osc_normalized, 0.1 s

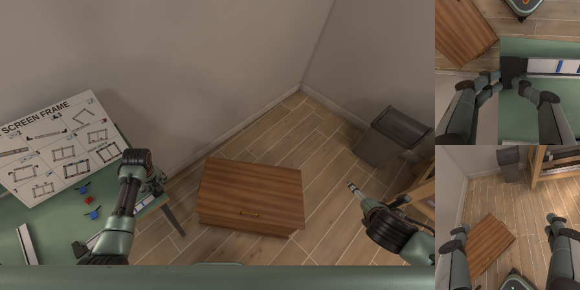R 336 -485 153, 50 -46 -73, -77 -63 -13, 126, tips 0 -75 146, 12 74 147, -12 74 147. L 451 251 17, 5 2 -100, -65 76 -2, 15, tips 0 15 145, 12 -18 148, -12 -15 147. Base. Head 0 56. Camera 122 -1 801, 56 0 -83, 0 -100 0

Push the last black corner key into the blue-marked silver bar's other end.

[0.000, 0.000, 0.000, 0.000, 0.000, 0.000, -1.00, 0.000, 0.000, 0.000, 0.000, 0.000, 0.000, 0.000, 0.000, 0.000, 0.003, -0.006, 0.000, 0.002, 0.002, -0.007, 0.99, 0.000, 0.000, 0.000, 0.000, 0.000, 0.000, 0.000, 0.000, 0.000, 0.000, 0.000, 0.000, 0.000, 0.000]
